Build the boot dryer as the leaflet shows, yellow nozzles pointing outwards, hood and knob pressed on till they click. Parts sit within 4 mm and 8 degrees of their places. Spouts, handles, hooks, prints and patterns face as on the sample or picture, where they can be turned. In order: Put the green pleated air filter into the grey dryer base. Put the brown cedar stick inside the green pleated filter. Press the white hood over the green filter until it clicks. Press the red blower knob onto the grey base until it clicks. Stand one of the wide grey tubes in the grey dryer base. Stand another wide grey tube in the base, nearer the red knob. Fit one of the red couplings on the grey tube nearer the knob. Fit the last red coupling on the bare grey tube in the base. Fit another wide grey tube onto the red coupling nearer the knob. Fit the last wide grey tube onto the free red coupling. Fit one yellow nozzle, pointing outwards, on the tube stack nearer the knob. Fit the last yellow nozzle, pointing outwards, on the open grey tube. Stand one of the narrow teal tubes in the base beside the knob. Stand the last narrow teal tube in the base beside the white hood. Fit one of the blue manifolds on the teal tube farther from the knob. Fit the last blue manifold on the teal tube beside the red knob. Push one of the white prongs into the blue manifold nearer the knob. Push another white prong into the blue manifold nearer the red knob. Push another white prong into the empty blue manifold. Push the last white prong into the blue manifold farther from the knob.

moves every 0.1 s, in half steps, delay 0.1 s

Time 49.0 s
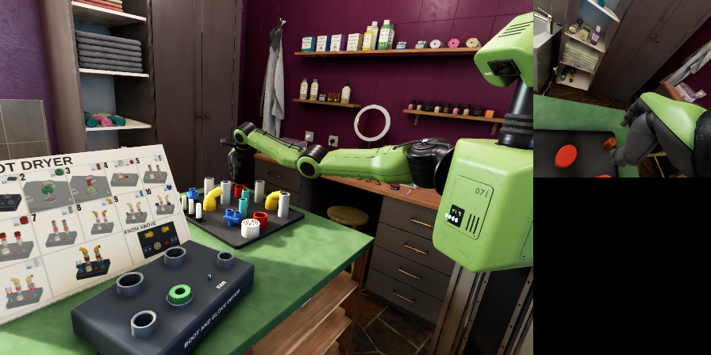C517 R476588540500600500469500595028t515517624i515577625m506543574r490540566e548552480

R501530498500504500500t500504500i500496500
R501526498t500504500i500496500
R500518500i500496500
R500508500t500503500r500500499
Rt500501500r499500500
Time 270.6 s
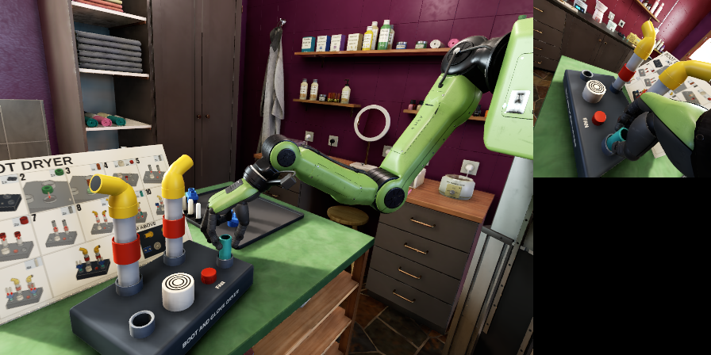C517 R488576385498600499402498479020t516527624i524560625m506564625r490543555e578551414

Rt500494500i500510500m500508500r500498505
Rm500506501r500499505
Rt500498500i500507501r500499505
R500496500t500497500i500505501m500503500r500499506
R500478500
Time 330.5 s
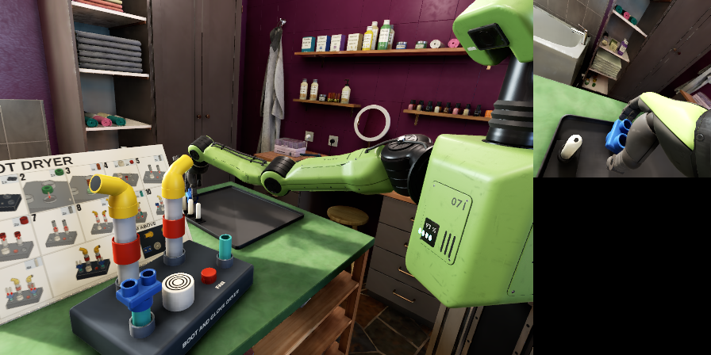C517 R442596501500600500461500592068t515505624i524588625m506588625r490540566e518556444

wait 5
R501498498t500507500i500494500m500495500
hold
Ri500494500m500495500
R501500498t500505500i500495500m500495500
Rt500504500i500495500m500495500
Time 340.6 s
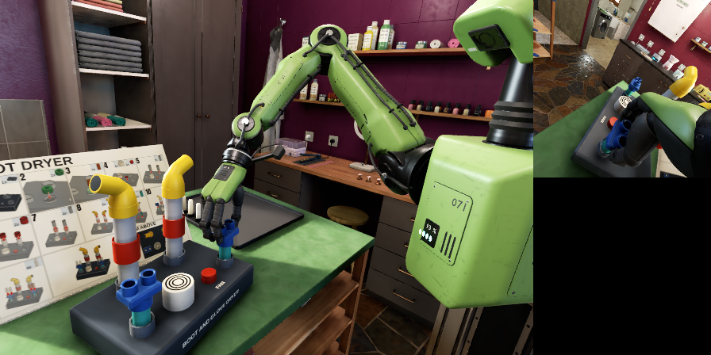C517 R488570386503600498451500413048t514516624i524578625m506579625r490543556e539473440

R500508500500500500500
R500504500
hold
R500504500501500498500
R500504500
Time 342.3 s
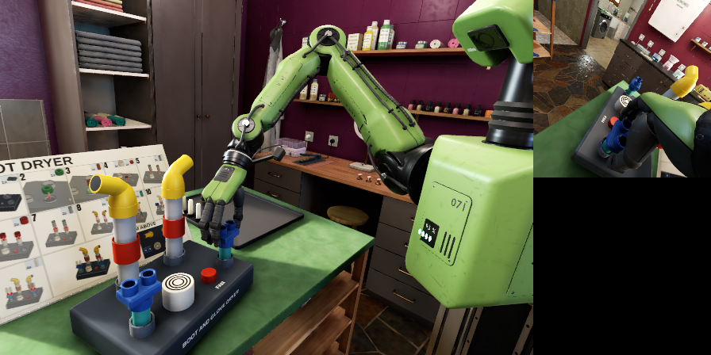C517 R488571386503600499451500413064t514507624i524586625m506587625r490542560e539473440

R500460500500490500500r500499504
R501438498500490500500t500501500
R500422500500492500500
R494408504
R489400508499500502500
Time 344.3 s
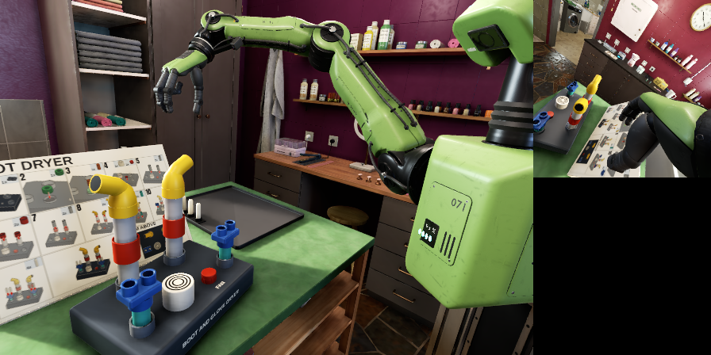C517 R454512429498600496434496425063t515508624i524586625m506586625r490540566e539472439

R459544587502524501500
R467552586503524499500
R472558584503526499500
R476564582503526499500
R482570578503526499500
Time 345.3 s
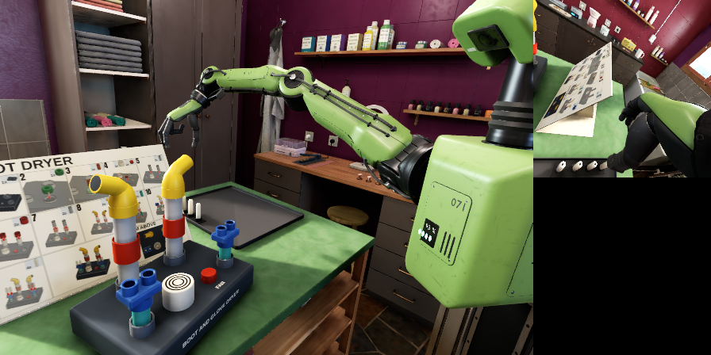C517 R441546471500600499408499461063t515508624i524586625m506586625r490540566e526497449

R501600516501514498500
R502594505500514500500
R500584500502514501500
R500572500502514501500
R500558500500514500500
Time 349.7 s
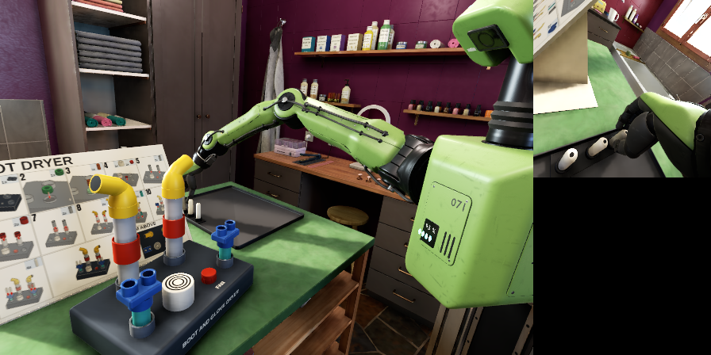C517 R441591475500600500400500497017t515532624i523564625m506565625r490540566e524509453

Rt500503500i500496500m500496500
Rt500503500i500495500m500496500
Rt500504500i500495500m500496500
Rt500499500i500495500m500501500
Rt500502500i500499500m500499500
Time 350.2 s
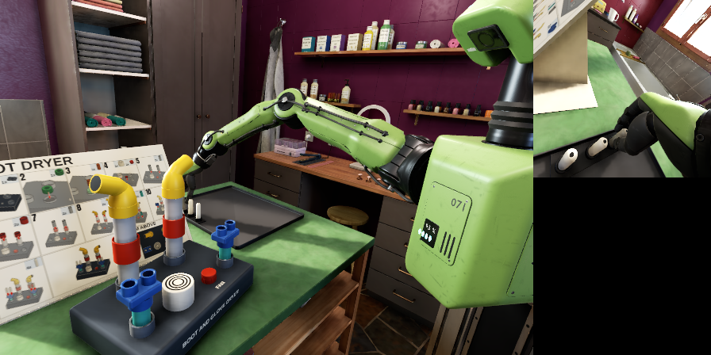C517 R441591475500600500400500497009t515535625i524558626m506560625r490540566e524509453

Rt501507498i500499499m500498499r500500499
Rm500497499r500500497
R500498500t501506498
R500482500500492500500t500505498i499497499r500500497
R500464500500486500500r500500497
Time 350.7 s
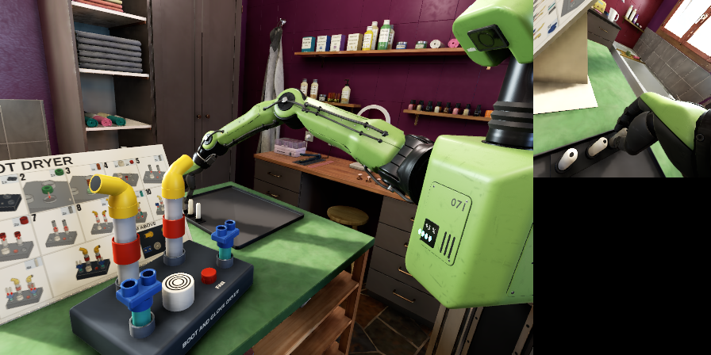C517 R441591475501600500400501497008t516536624i524558625m506560625r490540563e524509453

R500442500500480500500
R500426500500476500500r500501497
R498410499500474500500i500498499
R498400499500476500500
R498392499500480500500
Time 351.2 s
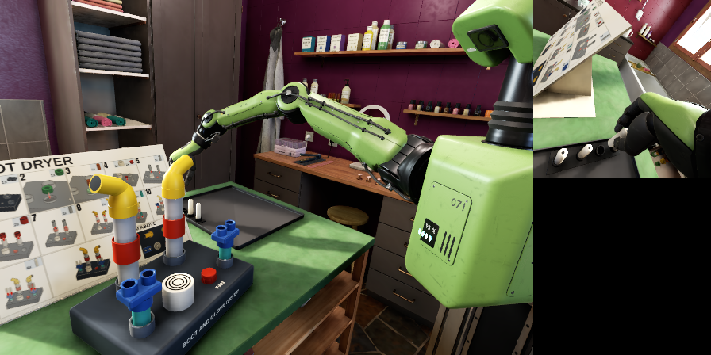C517 R440573475500600500403500477008t515536624i524558625m506560625r490541559e526505453

R501392498500484500500
R503394490500486500500
R505400480498486499500
R508412461498480499500
R512430444497472501500
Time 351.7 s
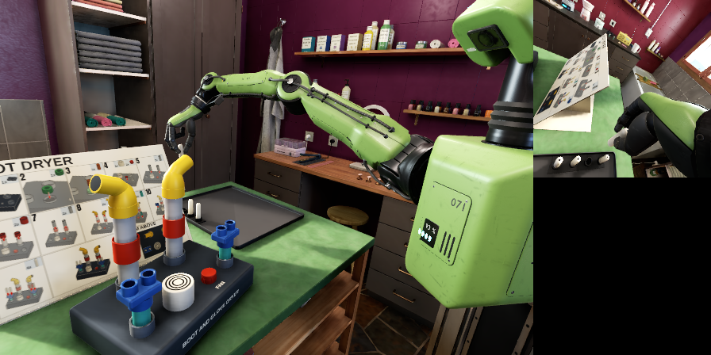C517 R441545472500600500407500463008t515536624i524558625m506560625r490541559e525499449

R516448430497466501500
R520462427497466501500
R523472422497464501500
R524478418497464501500
R530478412498464499500
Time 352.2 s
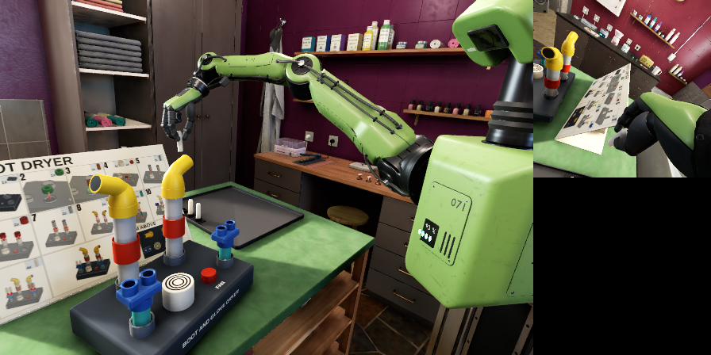C517 R445534453499600498423498436008t515536624i524558625m506560625r490541559e528489446

R535480410498464499500m500496499r500501499
R542482409497466501500
R548484408497466501500t501506498i499497499m500496498r500501499
R554488408500468500500t501507498r500500499
R557492410500470500500r500500498
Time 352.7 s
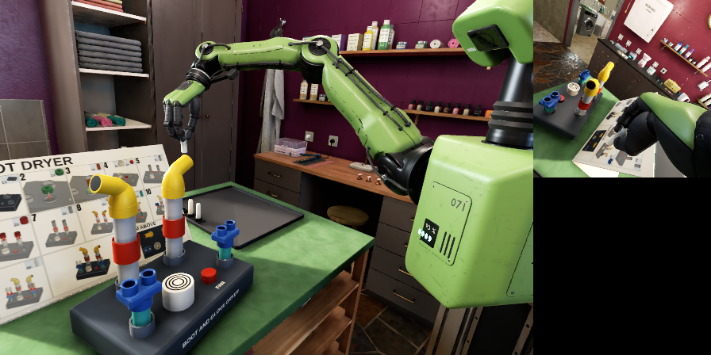C517 R455529429499600498447498415008t516536624i524557625m507560625r490543558e536478443

R563496413500472500500
R569498418500474500500r500501499
R574502423500476500500
R576508426499478502500
R578516431496478503500
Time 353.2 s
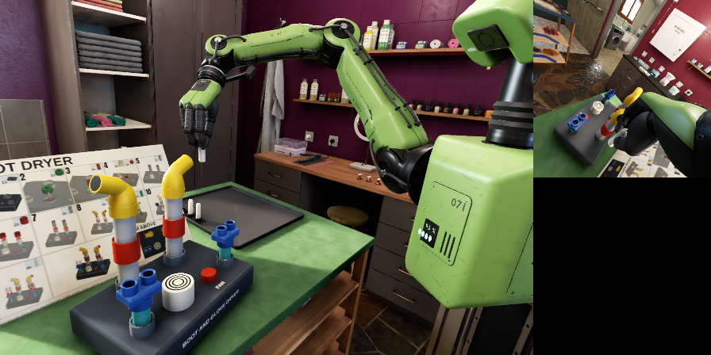C517 R472529407500600499469498405007t516536624i524558625m507560625r490543556e546469441

R580522437495478506500
R570530448488478510500
R556540458482480514500
R533558474484480510500
R514570489488480505500
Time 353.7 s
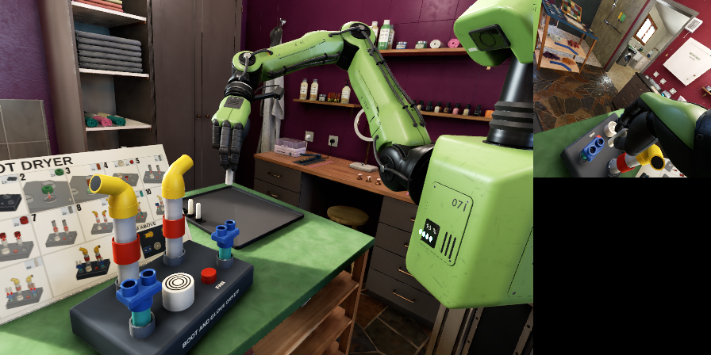C517 R490536392492599489488488401007t516536624i524558625m507560625r490543556e556469447

R502570496495484502500
R499560497499488502500
R503544499500492500500
R503528499
R500514500
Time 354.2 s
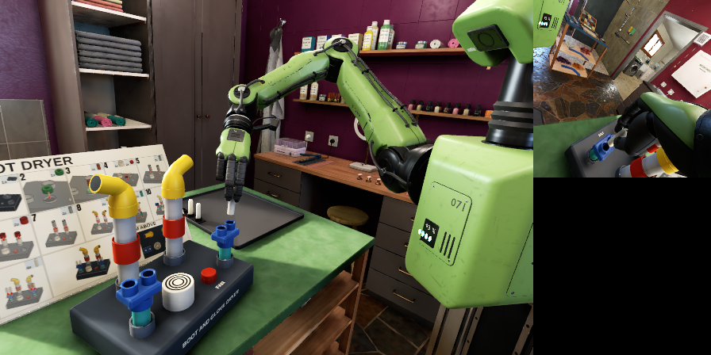C517 R491552391492598484500484401007t516536624i524558625m507560625r490543556e550476451

hold
hold
hold
R499500502
R498502504496500500500
R499506502493500501500
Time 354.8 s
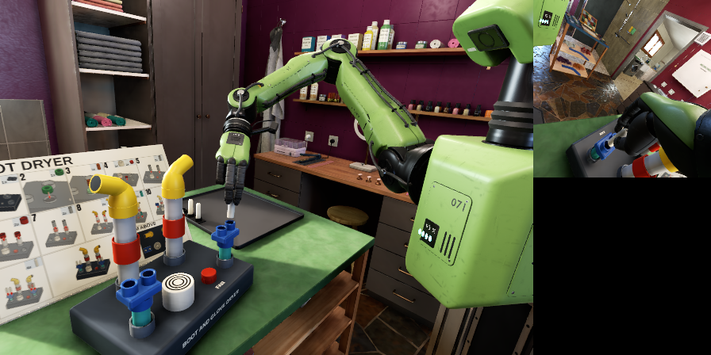C517 R490553391492598484500484401007t516536624i524558625m507560625r490543556e549477451

R501508503
R502510501498500499500e496508503
R501508498e490498502
R499510497500498500500
R500514500
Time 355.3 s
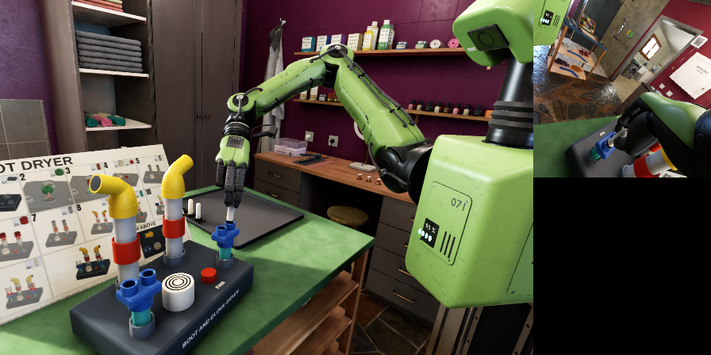C517 R490555391492598481500481402007t516536624i524558625m507560625r490543556e548480454

R499512502
R500510500
R501510498
hold
hold
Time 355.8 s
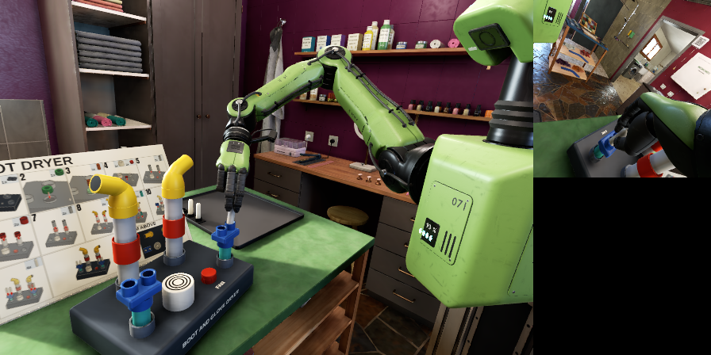C517 R491557391492598481501481402007t516536624i523557625m507559624r490543556e547481454

hold
R501500498t500504499i500499500m500498499
R501498498t500499500i500499500m500499500
Rt500498500i500502500m500501500
R500496500t500497500i500503500m500503500
R501482503500498500500t500497500i500504500m500504500
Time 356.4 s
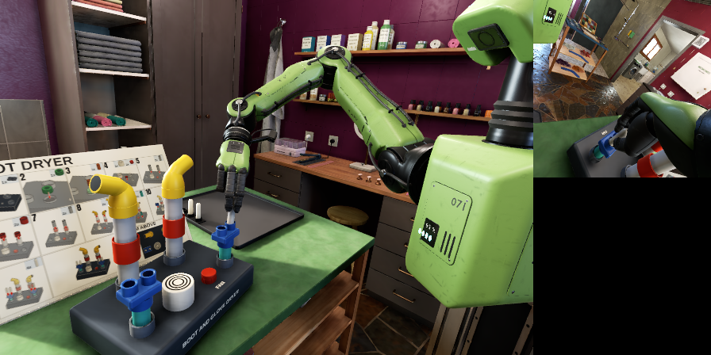C517 R491557391492598481501481402010t516534624i524558625m507560625r490543556e547481454

R500464504
R502456505500498500500t500498500i500503500m500501500r500498504
R502458505t500498500r500499505
R500474504i500502500r500499505
R499490502t499498500m500501500r500499505
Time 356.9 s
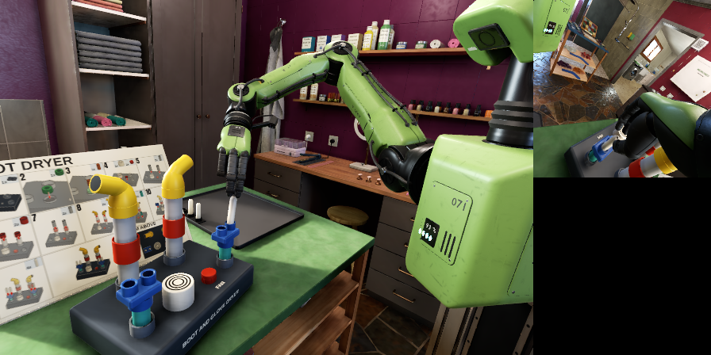C517 R491548392492598481503481402017t516531624i524563625m507564625r490542560e550478453

Rr500499505
Rm500501501r500499504
hold
Ri500501500
Rt500504501i500497501m500495500
R503500499500498500500m500494500
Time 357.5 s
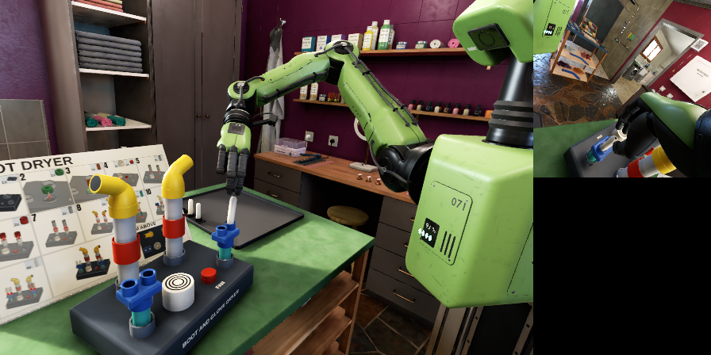C517 R491548393492598481503481402020t515529624i524564625m507565626r490541566e551478453

Rt500505500i500496500m500494500
Rt500506500i500493500m500494500
Rt500506500m500494500
Rt500505500i500494500m500494500
Rt500506499i500494499m500495499
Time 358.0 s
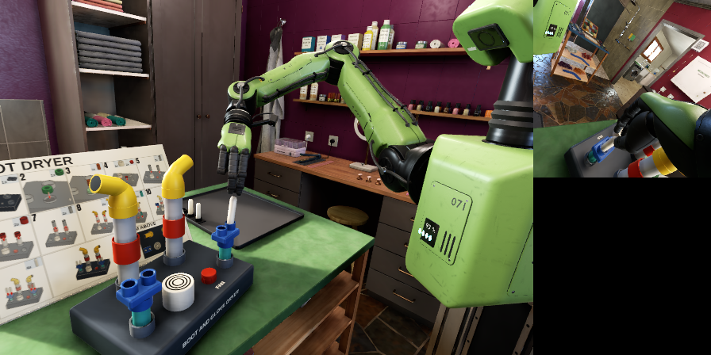C517 R491548393492598481503481402003t515537625i524556626m507555626r490541566e551478453

Rt500503499i500497499m499498499
R500502500t501507498i499496499m499497499r500500499
R501506498t501511496i498495498m499495497r500500497
R499510497t501512496i498494498m500494497
R499512497t500503499i500498499m500498499r500500497
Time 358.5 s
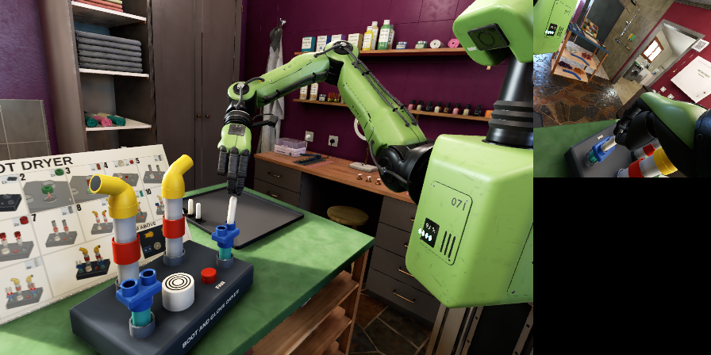C517 R491549392492598481503481402000t515543624i523551625m506551625r490541564e551478453

R499514497t500502500i500499500m500499500r500500497
R499514497
R499516497t501507498i499496499m500497499r500501498
R497518496500502500500t501512495i498493497m500494497r500501498
R497522496r500501497
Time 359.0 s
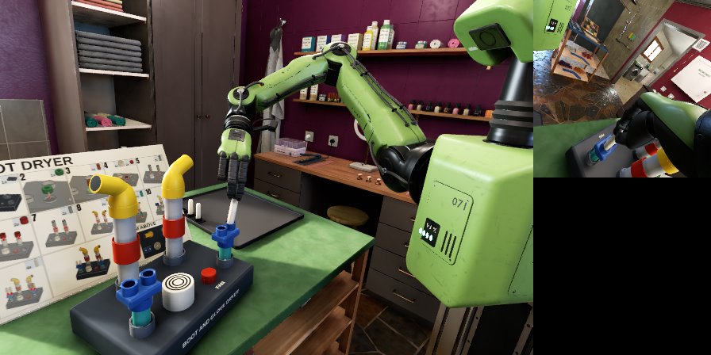C517 R491551392492598481503481402000t515543624i524552626m506551625r490541560e549479454

R495526497
R495524497500502500500t501510496r500501498
Rm499495498r500501498
hold
hold
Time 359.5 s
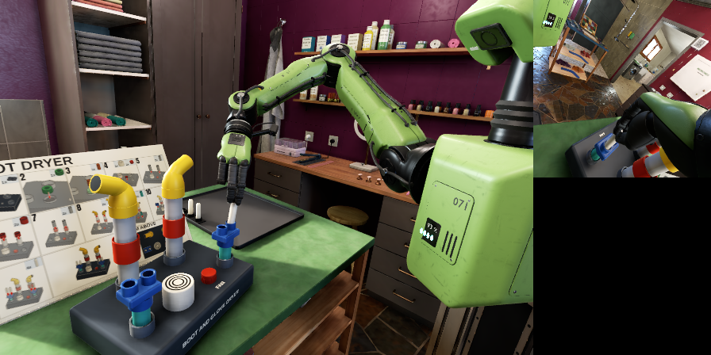C517 R491553392491598481502481402000t516544623i524553626m506550624r490543556e548480454

R495516497501504498500
R493516496501506498500
R490514493500510500500
R489512490500512500500
R490510488500514500500
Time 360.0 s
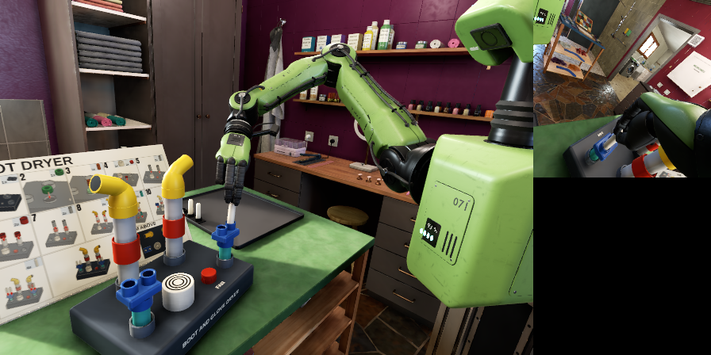C517 R490553391491598481497481402000t515545623i524553626m506550625r490543556e549480454

R492510489501514498500
R495508493
R497506496500502500500
R499504502500496500500
R500502504500492500500
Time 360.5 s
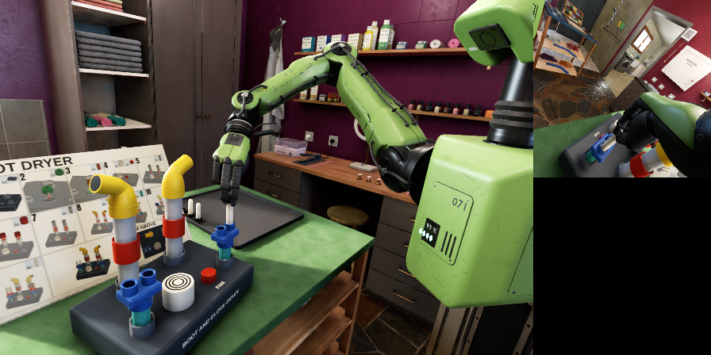C517 R489553389490598482490481402000t515544623i524552625m506550625r490543556e550479453

R500502504
R501502503500496500500
hold
hold
hold
R500480500500502500500t501507497i499495498m500497498
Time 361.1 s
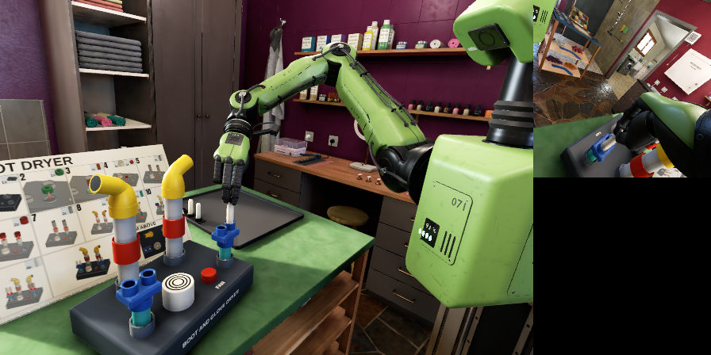C517 R489553390490598482494481402000t515544623i524552625m506550625r490543556e549479454

R501454498500506500500t500497500i500504500m500506500r500499504
R501432498500510500500t500485501i501513500m500515501r500500507
R500422500500514500500t499481502i501513501m500513501r500498509
R497416505506518496500t499484501i500513500m500513500
R491418513511522492500m500507500
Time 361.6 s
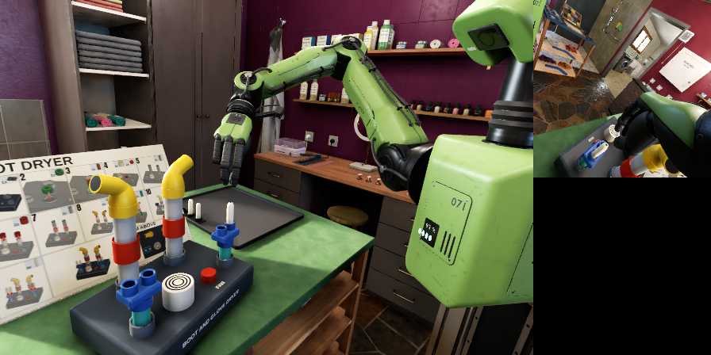C517 R489540390489598482487481403014t515533624i524562625m506562625r490542563e556474452

R475436523517520488500
R460458536519516485500
R440480551515510487500
R427494562508508493500
R425504572502510496500
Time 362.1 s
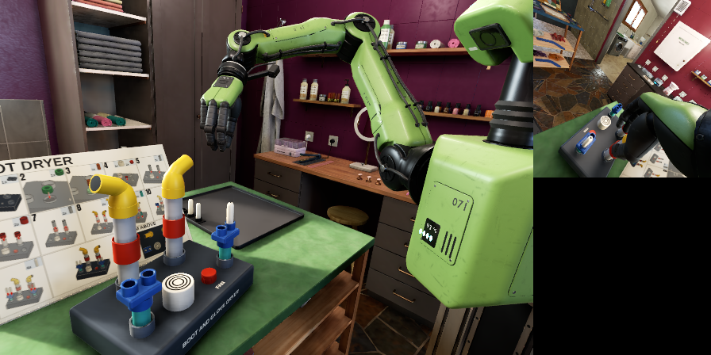C517 R482526398498600497471496404029t515525624i524569625m506569625r490540566e555465441

R429510577499512497500
R434514579500514500500
R438518581500516500500
R443522584500518500500
R448526588502520501500
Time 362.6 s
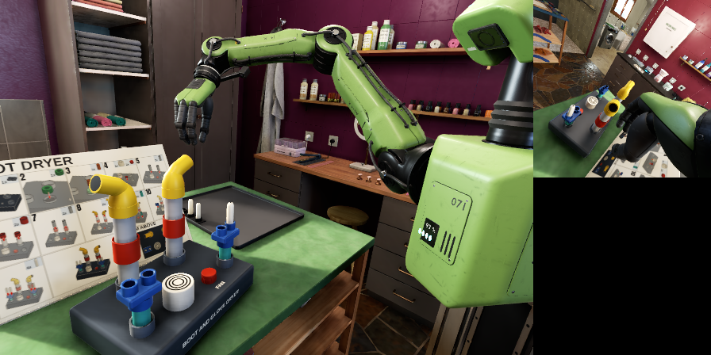C517 R464528419500600496461497408029t515525624i524569625m506569625r490540566e542473443

R454530589502522501500
R459532589502524501500
R465536590503526499500
R470540592503528499500
R476544591503530499500
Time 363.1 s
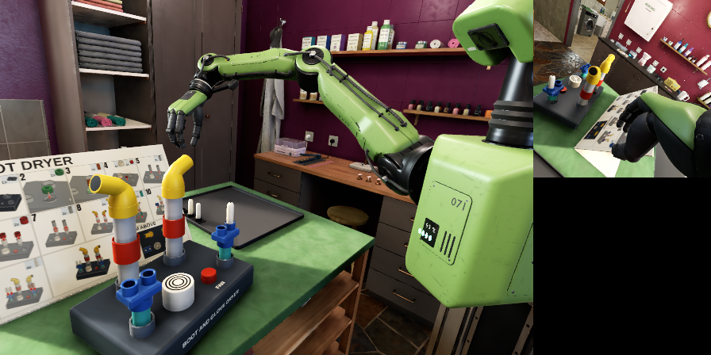C517 R453536443499600497443497418029t515525624i524569625m506569625r490540566e533485447

R482550587503530499500
R487564576503528499500
R491578564504524500500
R494590544503520499500
R497596525503518499500
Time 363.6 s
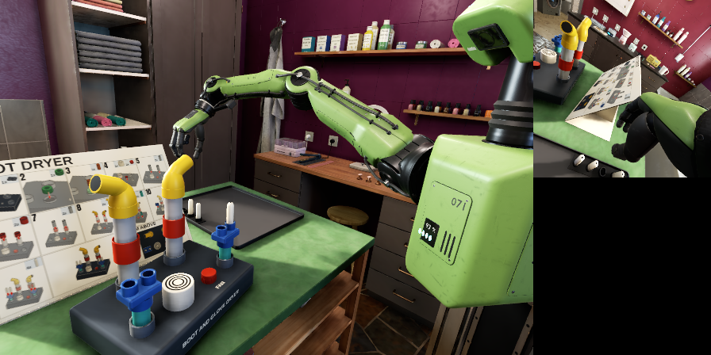C517 R449552465500600499424499435029t515525624i524569625m506569625r490540566e530497452

R498594508502516501500
R500584500502516501500
R501568498500516500500
R500554500500514500500
R500538500500512500500
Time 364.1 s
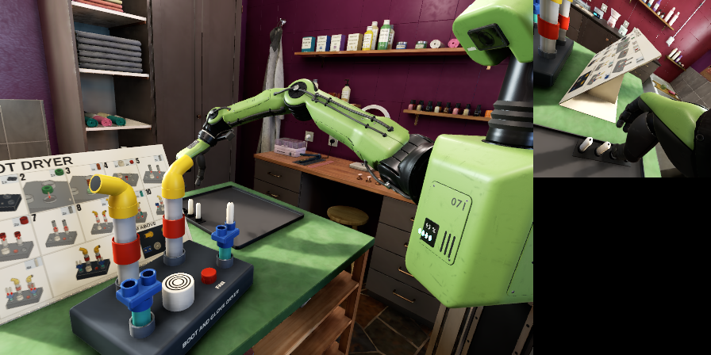C517 R449575468500600500415500448029t515525624i524569625m506569625r490540566e531504456

R498526499500508500500
R498514499
R500504500499502502500
R500498500
hold
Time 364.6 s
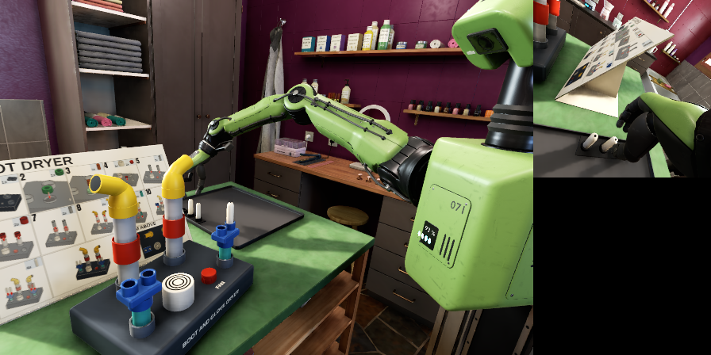C517 R449582468500600499411500454029t515525624i524569625m506569625r490540566e531506457

R498502499
R498514499503504499500
R499524497501508498500
R501530498500510500500
R501530498500512500500
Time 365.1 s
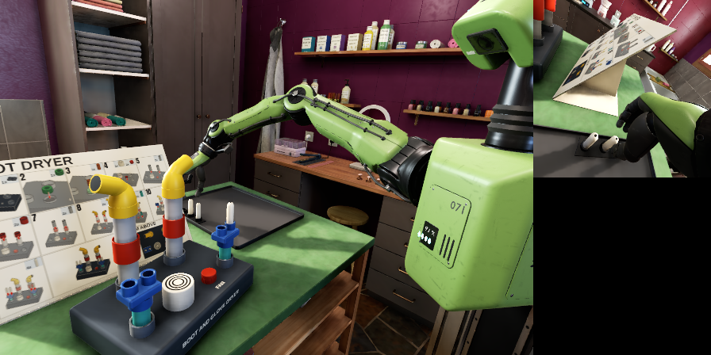C517 R449584468500600500410500456029t515525624i524569625m506569625r490540566e531507457

R501526498500512500500
R501522498500510500500
R500516500502508501500
R500512500
R500506500500502500500
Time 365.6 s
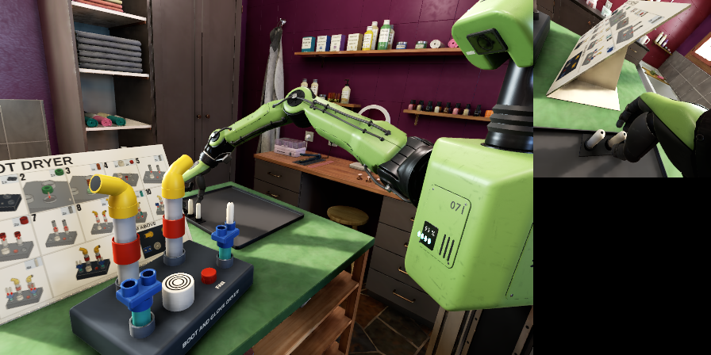C517 R449590468500600500406500465029t515525624i524569625m506569625r490540566e531508458

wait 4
R500500500
hold
hold
R500500500t500505500i500496500m500495500
hold
Rt500505500i500496500m500495500
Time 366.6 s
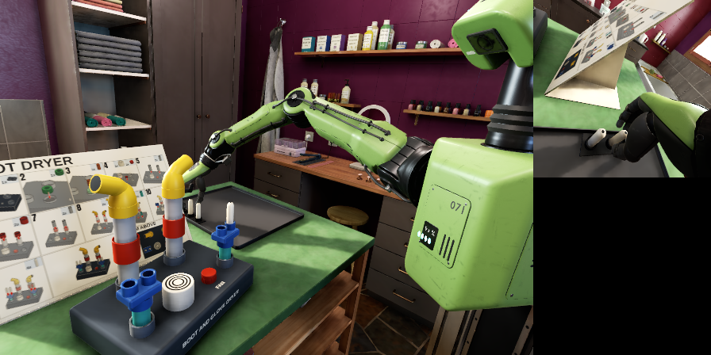C517 R449591468500600500406500466027t515525624i524568625m506568625r490540566e531509458

Rt500504500i500496500m500495500
Rt500504500i500496500m500495500
Rt500504500i500496500m500495500
Rt500504500i500495500m500494500
Rt500504500i500495500m500495500
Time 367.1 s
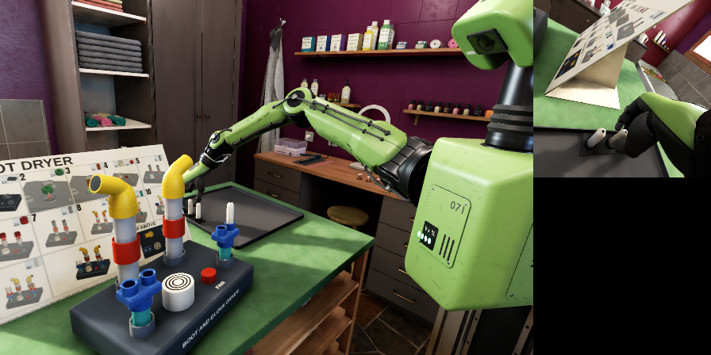C517 R449591468500600500406500466013t515533624i524561625m506559626r490540566e531509458

Rt500499500i500495500m500499499
Ri500495500
Rt500504499i500499500m500497499
Rt501510498i499499499m500495499r500500499
Rt501508498i499500499m500496499r500500497
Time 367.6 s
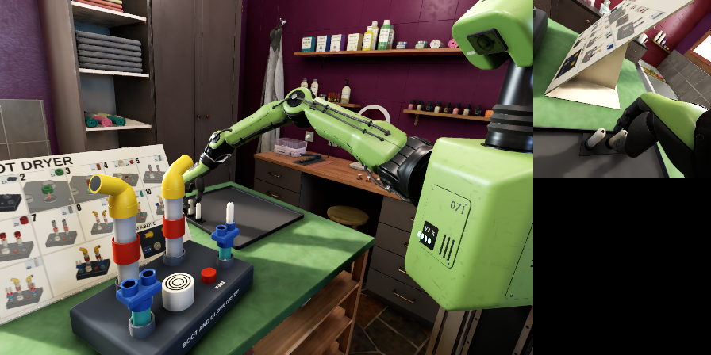C517 R449591468500600500406500466009t515532625i524556626m506557625r490540566e531509458

R500496500
R500490500t500507498i499497499m499496498r500500497e500488500
R500480500500502500500m499495498r500500497e500478500
R501470498e500468500
R501462498r500501498e502462501
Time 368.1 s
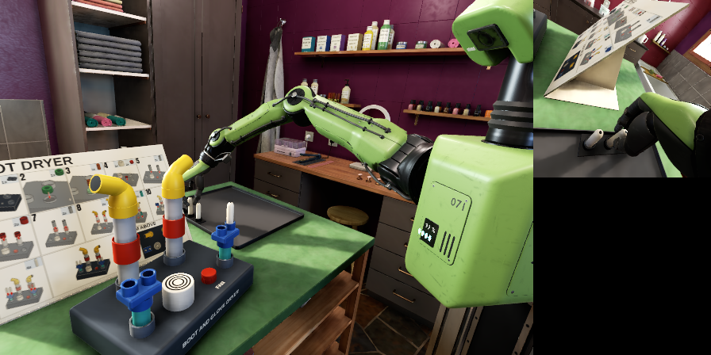C517 R449589468500600500406500466008t515534624i523557625m506556626r490541562e531507458

R501456498r500501498e502458501
R500450500e502454501
R500442500e502452501
R501444498e502452501
R503448499e502454501
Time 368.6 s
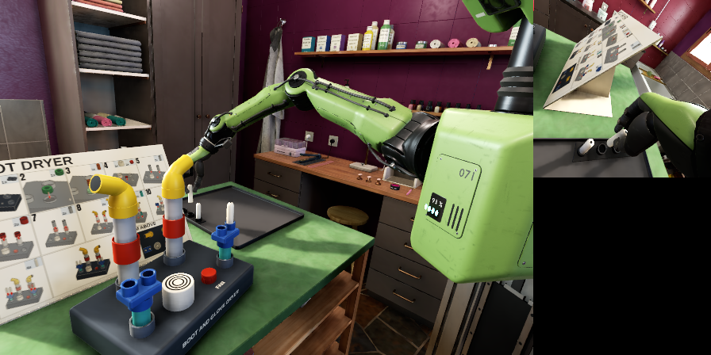C517 R448577468500600499406500466007t515534624i523557625m506556626r490542559e531495458

R503454499e502456501
R503452499e500454500
R504452497e500454500
R501452498e500454500
R501452498e500454500
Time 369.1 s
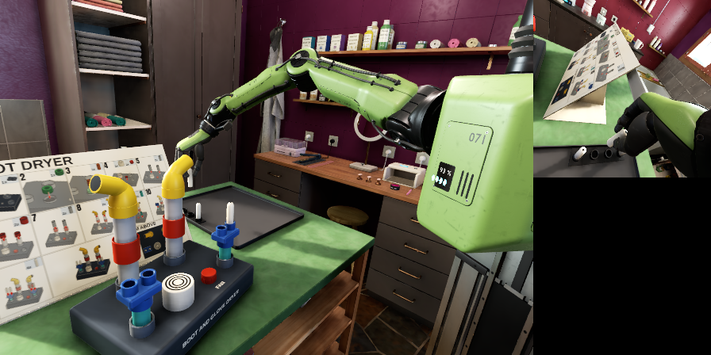C517 R448564468500600499406500466007t515534624i523557625m506556626r490542559e531482458

R503452499e500454500
R503452499e502454501
R503452499e502454501
R503452499e500454500
R501452498t498507498r500501499e500454500
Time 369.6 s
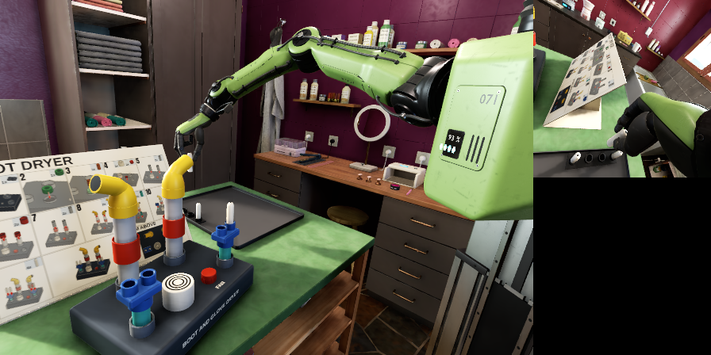C517 R448551468500600499406500466007t515534624i523557625m506556626r490542559e531470458

R501452498e500454500
R503454499e500454500
R503452499e502454501
R503450499e502454501
R501450498e500454500
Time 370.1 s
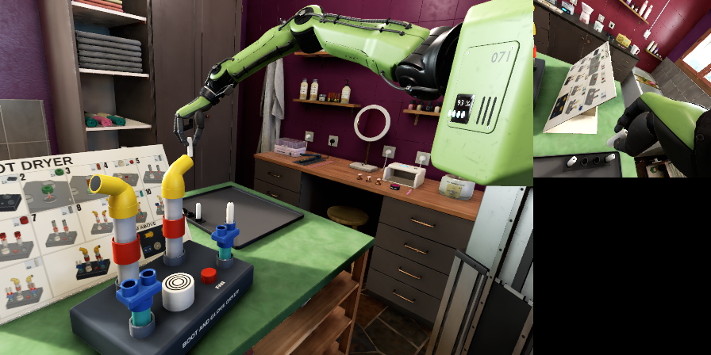C517 R449539468500600499406500466007t514534624i523557625m506556626r490542558e531457458

R501452498e500454500
R501454498t500507498m500494497e500454500
R503452499e502454501
R503452499e502454501
R503456499t500508498e500456500
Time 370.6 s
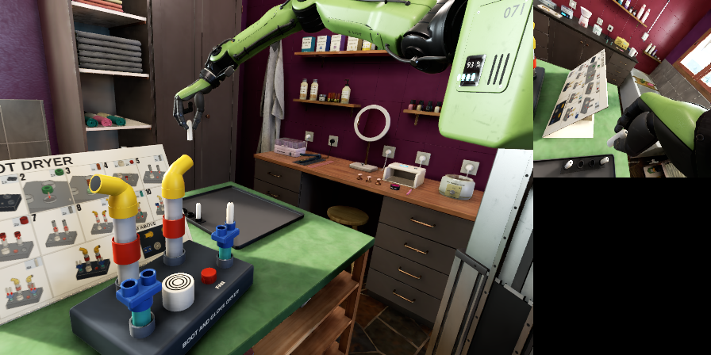C517 R448526468500600499406500466007t514534624i523557625m506556625r490542558e531445458

R501462498e500456500
R501470498r500500499e500462500
R501478498e500474500
R500486500e500486500
Rt500509498m500494497
